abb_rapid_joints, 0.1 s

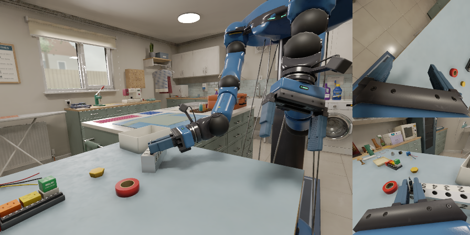R joints -48 50 23 -85 -53 -79, 691 201 78, 96 -12 -24, -12 -99 0, 16. L joints 34 10 131 1 -111 -144, 442 459 143, 42 27 -87, 87 -39 30, 94. Torso joints 695. Camera 775 722 256, -30 -94 -17, -95 31 -4
T_ROB_R: MoveAbsJ [-48.3,50.0,23.1,-84.8,-53.3,-79.2], vmax, fine, tool0;
T_ROB_R: g_MoveTo 15.7;
T_ROB_L: MoveAbsJ [34.3,9.6,131.4,0.9,-111.2,-144.1], vmax, fine, tool0;
T_ROB_L: g_MoveTo 94.0;
Set_torso [695.0];

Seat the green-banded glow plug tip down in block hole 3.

T_ROB_R: MoveAbsJ [-48.3,48.2,27.9,-82.5,-53.6,-83.0], vmax, fine, tool0;
